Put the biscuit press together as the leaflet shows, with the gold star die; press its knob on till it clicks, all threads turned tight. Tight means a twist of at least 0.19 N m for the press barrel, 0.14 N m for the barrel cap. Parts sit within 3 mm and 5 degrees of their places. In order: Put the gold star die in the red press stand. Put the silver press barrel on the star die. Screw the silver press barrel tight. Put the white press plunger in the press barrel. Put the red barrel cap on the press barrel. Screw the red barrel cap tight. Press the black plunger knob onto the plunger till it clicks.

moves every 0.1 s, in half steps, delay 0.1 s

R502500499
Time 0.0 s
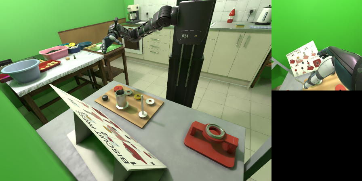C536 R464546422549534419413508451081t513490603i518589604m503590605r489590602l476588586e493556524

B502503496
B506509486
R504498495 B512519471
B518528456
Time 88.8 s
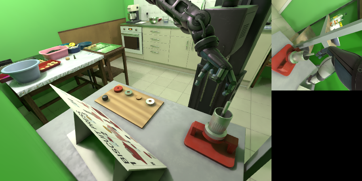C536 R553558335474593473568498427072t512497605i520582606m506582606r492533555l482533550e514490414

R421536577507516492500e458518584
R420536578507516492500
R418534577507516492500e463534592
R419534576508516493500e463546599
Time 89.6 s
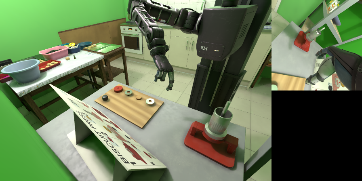C536 R518573368480597486550498413072t512497604i520582606m506582606r492533555l482533550e498508455

R418534577507516492500
R419534576505516491500
R419534576505516491500
R419534576504516493500e517536563
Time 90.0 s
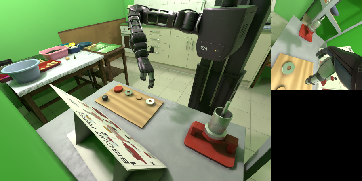C536 R503579381484598491542499409072t512497604i520582606m506582606r492533555l482533550e499516468

R417534575504516493500e516528548
R419534576505514491500
R419534576505514491500
R419534576504516493500
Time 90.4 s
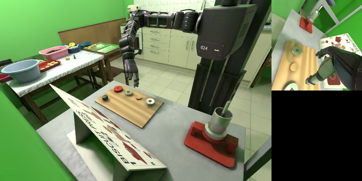C536 R485587398491599496531499405072t512497604i520582606m506582606r492533555l482533550e503524481

R417534575504516493500
R417534575504516493500
R422532570502514492500
R435534560502514492500e493514489
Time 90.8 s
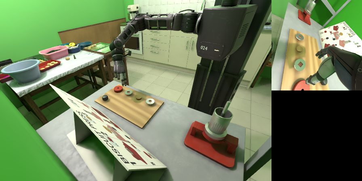C536 R469594413496600499520499402072t512497604i520582606m506582606r492533555l482533550e504529483

R458536540503510495500
R480528518504506498500
hold
R500502500500502500500
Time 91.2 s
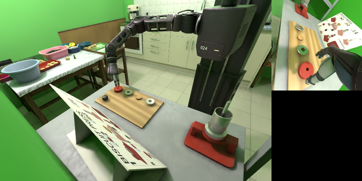C536 R461600421500600500515500401072t512497604i520582606m506582606r492533555l482533550e503530481

hold
hold
hold
R504514498
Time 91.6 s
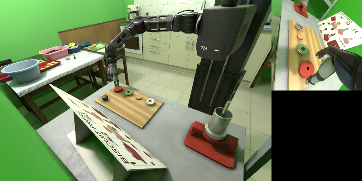C536 R461601421500600500514500401072t512497604i520582606m506582606r492533555l482533550e503531480

R504532498
R502548497
R501550498
R501546498
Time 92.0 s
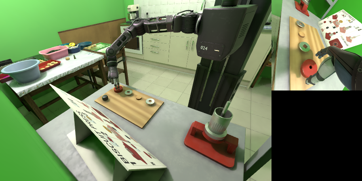C536 R461609421501600500514500401072t512497604i520582606m506582606r492533555l482533550e502534478

R503536499
R503520499
hold
hold
